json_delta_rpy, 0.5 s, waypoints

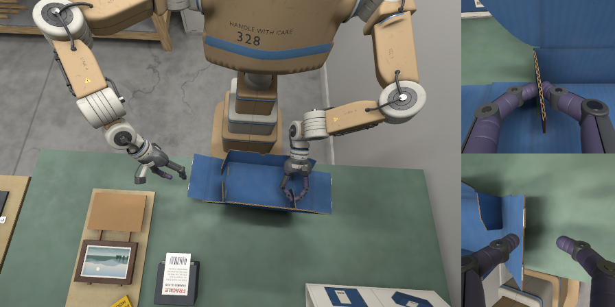R 497 -268 119, 26 42 -87, -3 -90 -44, 41, tips 0 -29 146, 0 28 147. L 534 132 49, 87 1 -50, 1 -100 0, 0, tips 0 8 144, 0 -5 144. Base. Camera 623 -84 824, -29 -2 -96, -7 100 1

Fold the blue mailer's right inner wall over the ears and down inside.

{"right": {"position": {"x": -2.7, "y": 13.4, "z": -56.7}, "rotation": {"roll": 9.1, "pitch": 0.9, "yaw": 0.2}, "grip": 0.42, "thumb": {"thumb_x": 0.0, "thumb_y": -5.1, "thumb_z": 0.0}, "index": {"index_x": 0.0, "index_y": 6.3, "index_z": 0.0}}, "left": {"position": {"x": -0.8, "y": -1.2, "z": -0.9}, "rotation": {"roll": -0.1, "pitch": 0.2, "yaw": -0.1}, "thumb": {"thumb_x": 0.0, "thumb_y": -19.1, "thumb_z": -10.5}, "index": {"index_x": 0.0, "index_y": 24.9, "index_z": -14.5}}}
